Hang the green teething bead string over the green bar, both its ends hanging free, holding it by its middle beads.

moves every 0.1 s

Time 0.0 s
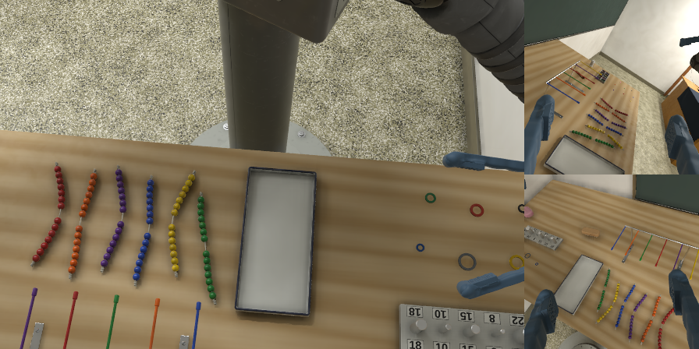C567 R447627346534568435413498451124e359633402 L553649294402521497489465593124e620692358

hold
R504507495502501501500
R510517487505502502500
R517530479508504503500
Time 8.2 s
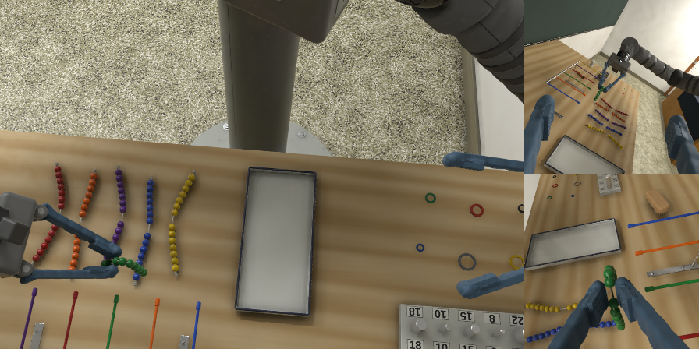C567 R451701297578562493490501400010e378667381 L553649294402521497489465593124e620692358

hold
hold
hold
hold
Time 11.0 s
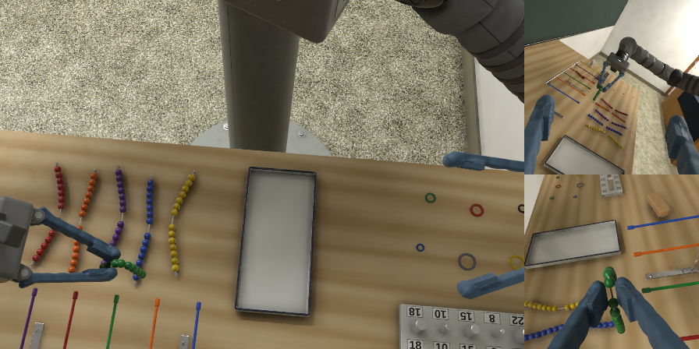C567 R451701296579561494492500400010e378667381 L553649294402521497489465593124e620692358

R499501479
R499502468
R499502461
R499504458500501501500
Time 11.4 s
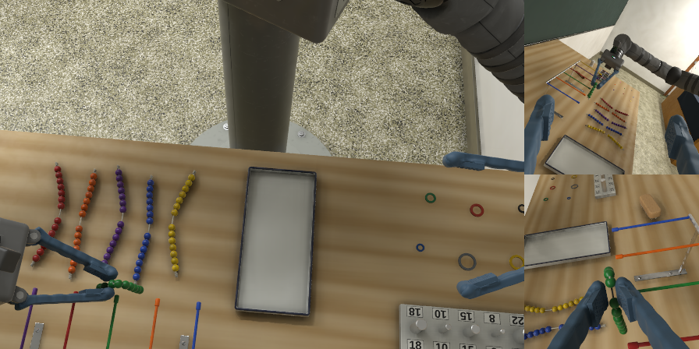C567 R451702289580560494493500400010e384665374 L553649294402521497489465593124e620692358

R500505458
R501506467
R501505477
R501503488
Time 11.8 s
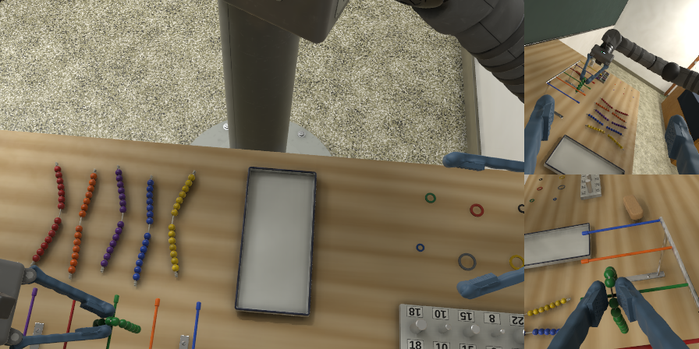C567 R451703276579561494492500400010e394661364 L553649294402521497489465593124e620692358

hold
R500501498
hold
hold
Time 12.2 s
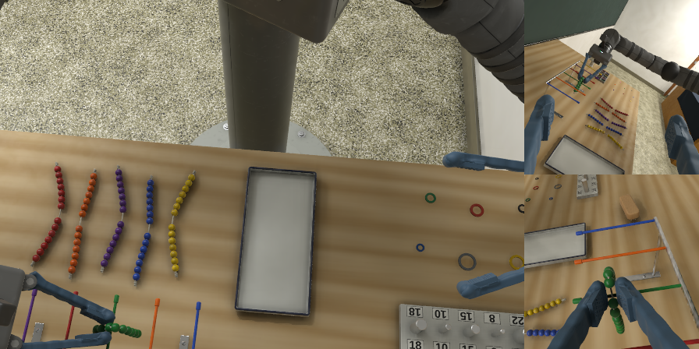C567 R451704275579561493492500400010e395660363 L553649294402521497489465593124e620692358

hold
hold
hold
hold
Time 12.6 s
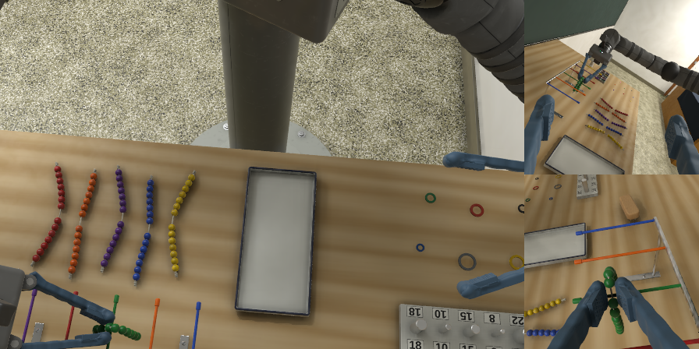C567 R451704275579561493492500400010e395660363 L553649294402521497489465593124e620692358

R500500500500500500514
hold
hold
hold
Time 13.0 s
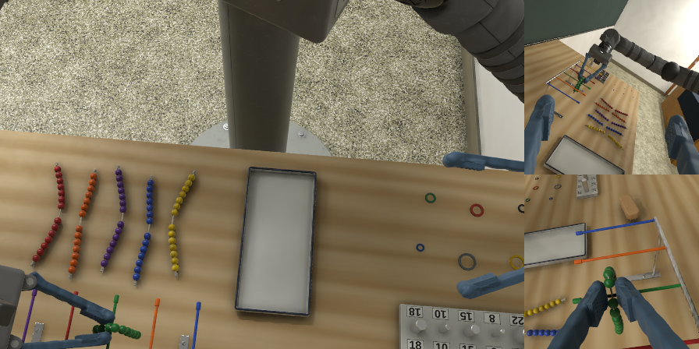C567 R451704275579561493492500400014e395660363 L553649294402521497489465593124e620692358

hold
hold
R499499500500500500516
R495492500
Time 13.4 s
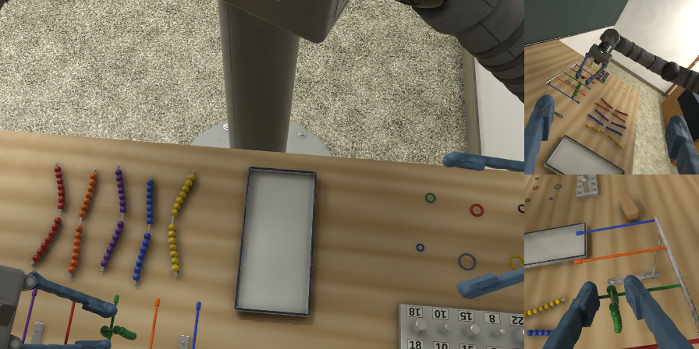C567 R451704275579561493492500400039e395660363 L553649294402521497489465593124e620692358

R489483501500500500540
R481471501500500500540
R474461502500500500540
R469453502500500500540
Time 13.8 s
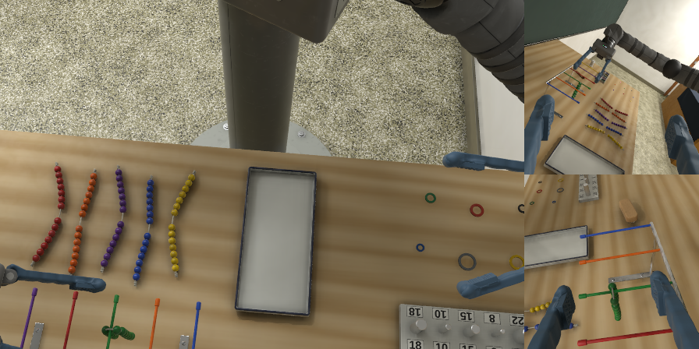C567 R446696275579561493492500400096e392656363 L553649294402521497489465593124e620692358

R467451503500500500528
R471455502
R478464502
R486478501
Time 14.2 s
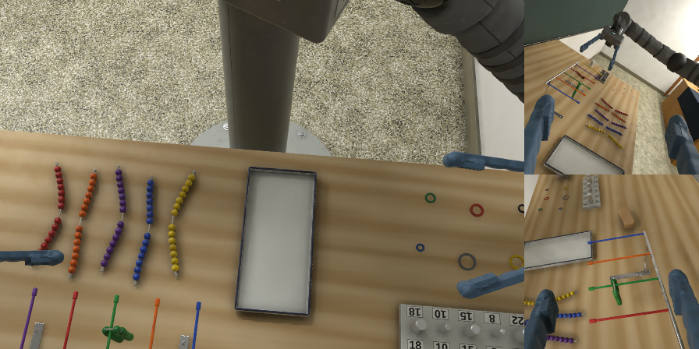C567 R436682276579561493491500400124e388647364 L553649294402521497489465593124e620692358

R493489501
hold
hold
hold
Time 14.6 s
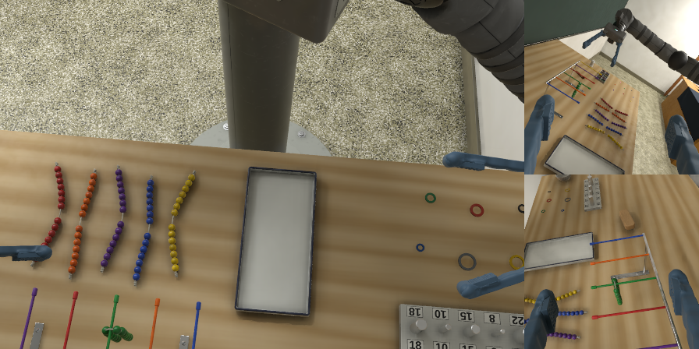C567 R435679276579561493492500400124e388645364 L553649294402521497489465593124e620692358

hold
hold
hold
hold
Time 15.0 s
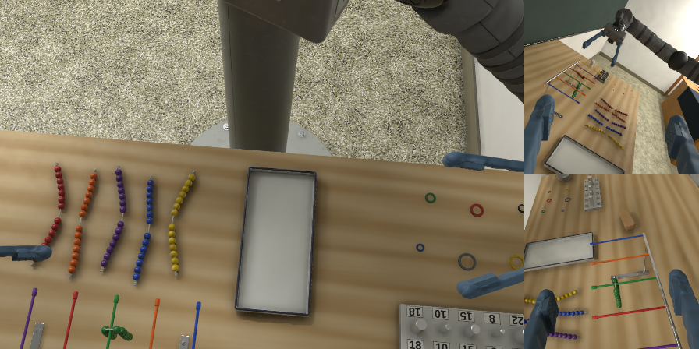C567 R435679276579561493492500400124e388645364 L553649294402521497489465593124e620692358

hold
hold
hold
hold
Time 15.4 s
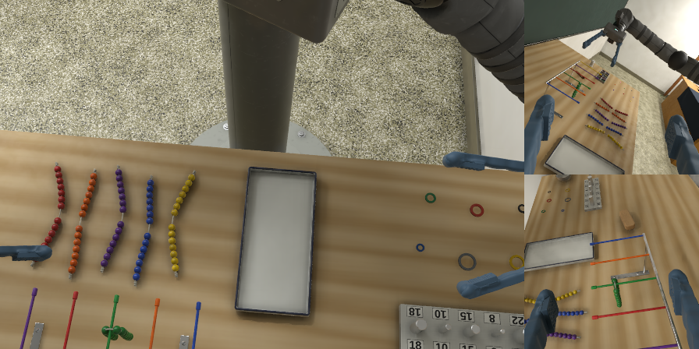C567 R435679276579561493492500400124e388645364 L553649294402521497489465593124e620692358

hold
hold
hold
hold
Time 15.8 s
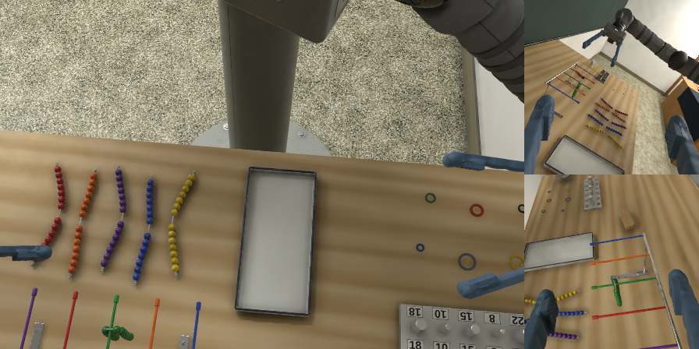C567 R435679276579561493492500400124e388645364 L553649294402521497489465593124e620692358

hold
hold
hold
hold
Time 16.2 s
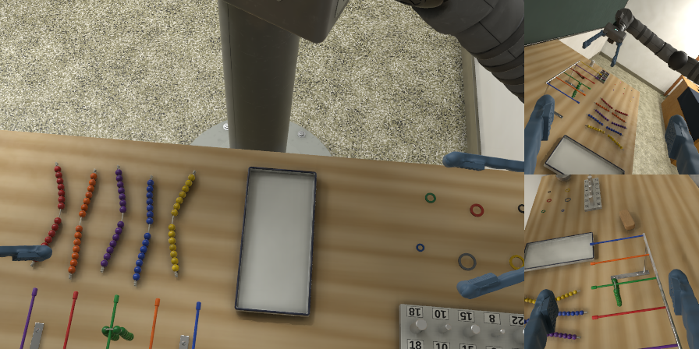C567 R435679276579561493492500400124e388645364 L553649294402521497489465593124e620692358

done
